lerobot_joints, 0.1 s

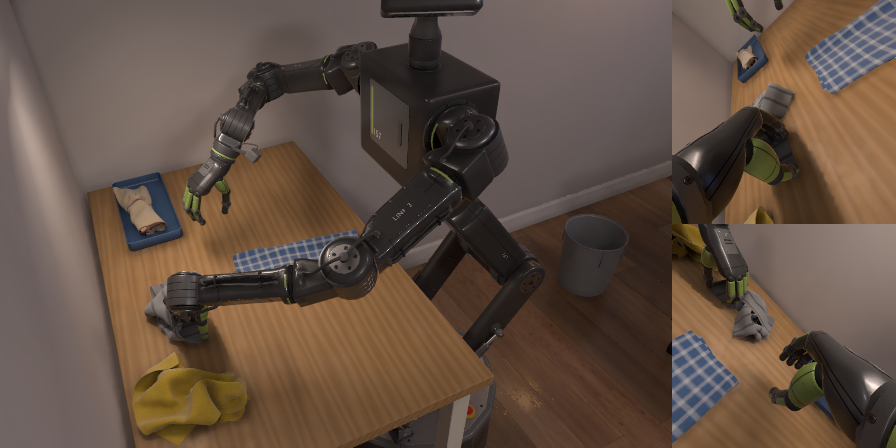R joints 60 55 -69 121 44 -72 54, 470 -188 903, 0 -1 -100, 98 20 0, 45, tips 15 17 124, 21 77 126, 4 77 125, -13 77 122, -28 80 109. L joints 65 13 -69 44 99 -67 -71, 575 44 799, -1 -2 -100, -2 100 -2, 44, tips 15 -17 125, 21 -76 125, 4 -76 125, -13 -77 121, -27 -79 109. Torso joints 411. Base. Camera 622 916 1672, -31 -73 -60, -91 42 -4
{"right_j1.pos": 60.1, "right_j2.pos": 55.5, "right_j3.pos": -68.7, "right_j4.pos": 121.4, "right_j5.pos": 44.2, "right_j6.pos": -72.2, "right_j7.pos": 53.6, "right_grip.pos": 47, "right_thumb_x.pos": 14.6, "right_thumb_y.pos": 16.6, "right_thumb_z.pos": 124.0, "right_index_x.pos": 20.9, "right_index_y.pos": 77.1, "right_index_z.pos": 125.5, "right_middle_x.pos": 3.7, "right_middle_y.pos": 76.5, "right_middle_z.pos": 125.3, "right_ring_x.pos": -12.8, "right_ring_y.pos": 77.4, "right_ring_z.pos": 121.8, "right_little_x.pos": -27.6, "right_little_y.pos": 79.7, "right_little_z.pos": 109.0, "left_j1.pos": 64.7, "left_j2.pos": 13.4, "left_j3.pos": -69.0, "left_j4.pos": 44.4, "left_j5.pos": 98.7, "left_j6.pos": -66.6, "left_j7.pos": -70.7, "left_grip.pos": 46, "left_thumb_x.pos": 15.3, "left_thumb_y.pos": -17.2, "left_thumb_z.pos": 124.8, "left_index_x.pos": 21.3, "left_index_y.pos": -76.1, "left_index_z.pos": 125.2, "left_middle_x.pos": 3.9, "left_middle_y.pos": -76.1, "left_middle_z.pos": 125.4, "left_ring_x.pos": -12.9, "left_ring_y.pos": -76.5, "left_ring_z.pos": 121.4, "left_little_x.pos": -27.4, "left_little_y.pos": -78.7, "left_little_z.pos": 109.4, "t1.pos": 411.4, "forward.pos": 0.0, "left.pos": 0.0, "turn_left.pos": 0.0}

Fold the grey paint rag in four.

{"right_j1.pos": 60.1, "right_j2.pos": 55.5, "right_j3.pos": -68.7, "right_j4.pos": 121.4, "right_j5.pos": 44.2, "right_j6.pos": -72.2, "right_j7.pos": 53.6, "right_grip.pos": 47, "right_thumb_x.pos": 14.7, "right_thumb_y.pos": 16.7, "right_thumb_z.pos": 124.0, "right_index_x.pos": 20.9, "right_index_y.pos": 76.9, "right_index_z.pos": 125.5, "right_middle_x.pos": 3.7, "right_middle_y.pos": 76.6, "right_middle_z.pos": 125.3, "right_ring_x.pos": -12.8, "right_ring_y.pos": 76.8, "right_ring_z.pos": 121.7, "right_little_x.pos": -27.5, "right_little_y.pos": 79.6, "right_little_z.pos": 109.0, "left_j1.pos": 64.4, "left_j2.pos": 14.2, "left_j3.pos": -69.2, "left_j4.pos": 46.3, "left_j5.pos": 98.1, "left_j6.pos": -65.6, "left_j7.pos": -70.2, "left_grip.pos": 46, "left_thumb_x.pos": 15.1, "left_thumb_y.pos": -16.8, "left_thumb_z.pos": 124.7, "left_index_x.pos": 21.3, "left_index_y.pos": -76.0, "left_index_z.pos": 125.2, "left_middle_x.pos": 3.9, "left_middle_y.pos": -76.4, "left_middle_z.pos": 125.3, "left_ring_x.pos": -12.9, "left_ring_y.pos": -76.8, "left_ring_z.pos": 121.3, "left_little_x.pos": -27.3, "left_little_y.pos": -78.5, "left_little_z.pos": 109.4, "t1.pos": 411.4, "forward.pos": 0.0, "left.pos": 0.0, "turn_left.pos": 0.0}
